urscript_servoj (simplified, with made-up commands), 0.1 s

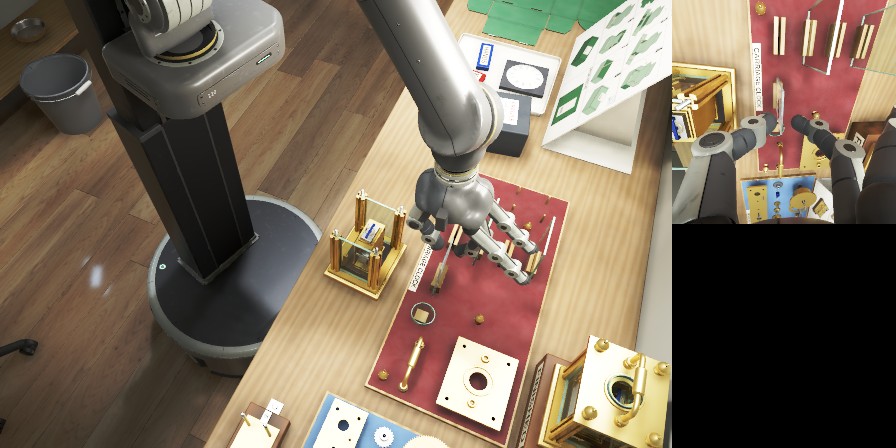R joints -1 35 5 105 -12 38 -20, 628 57 140, 12 4 -99, 95 29 12, 17, tips 0 -21 176, 30 123 158, 0 19 178, -30 124 157. Torso joints 873. Base. Camera 799 -410 885, -38 41 -83, 75 66 -1
servoj([-0.0126, 0.6177, 0.0914, 1.8326, -0.2168, 0.6662, -0.3442])
rq_move(227)
set_thumb([0.000, -0.021, 0.176])
set_index([0.030, 0.123, 0.158])
set_middle([0.000, 0.019, 0.178])
set_ring([-0.030, 0.124, 0.157])
set_torso([0.873])
set_base([0.000, 0.000, 0.0000])

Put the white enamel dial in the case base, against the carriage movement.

servoj([-0.0141, 0.6337, 0.0898, 1.8337, -0.2130, 0.6460, -0.3371])
rq_move(226)
set_thumb([0.000, -0.022, 0.176])
set_index([0.030, 0.125, 0.156])
set_middle([0.000, 0.020, 0.179])
set_ring([-0.030, 0.125, 0.157])
set_base([0.000, 0.000, -0.0002])
